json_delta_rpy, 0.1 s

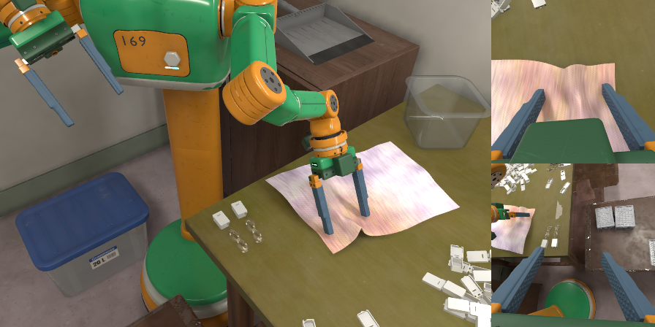R 291 -50 994, 31 60 -73, 66 -70 -29, 80. L 251 390 739, 43 33 -84, 61 -80 0, 80. Camera 806 262 1370, -73 -10 -67, -14 99 1

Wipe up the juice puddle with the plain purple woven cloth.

{"left": {"position": {"x": 0.9, "y": 1.3, "z": 4.3}}}
